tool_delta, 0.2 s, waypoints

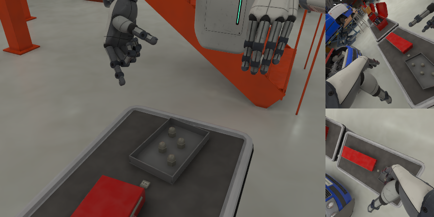R -56 236 529, 54 46 -71, -59 81 7, 72, tips 15 -12 123, 16 105 124, 6 44 75, -10 40 66, -22 39 60. L 183 215 515, 0 100 0, 45 0 89, 96, tips 15 12 123, 21 -106 124, 4 -106 125, -13 -107 122, -28 -104 102. Camera 1360, 0 56 83, 100 0 0

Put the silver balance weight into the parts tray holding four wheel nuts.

R512504517504521535499t500500500i500500500m500499500r500500500l500500500 L500500500
